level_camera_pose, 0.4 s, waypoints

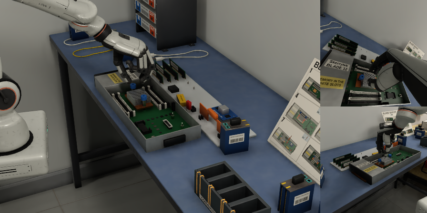R -105 824 1655, 10 100 0, 99 -10 9, 25, tips 21 43 177, 34 90 178, 9 90 178, -14 57 94, -30 56 84. Base. Camera 1805, -1 49 87, 100 2 0
R474706664510600500599490509025t500500500i500500500m500500500r500500500l500500500 B500500500

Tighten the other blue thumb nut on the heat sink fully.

R476705660509599506583489555025
